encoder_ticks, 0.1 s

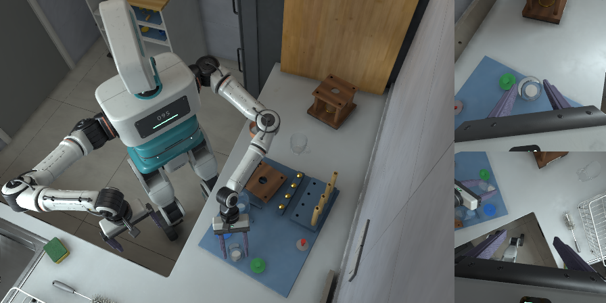R joints 122 54 -103 104 111 -98 49, 429 -272 1095, 0 0 -100, 0 -100 0, 128. L joints 78 15 -101 82 -124 54 -129, 579 -22 833, 44 -24 -87, -49 -87 0, 70. Torso joints 382. Base. Camera 981 -167 2198, -49 23 -84, 55 83 -10
3432,2667,872,3228,3307,933,2601,128,2933,2221,904,2983,640,2661,578,70,382,0,0,2048

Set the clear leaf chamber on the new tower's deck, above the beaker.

3432,2667,872,3228,3307,933,2601,128,2934,2220,904,2982,641,2661,577,50,382,0,0,2048
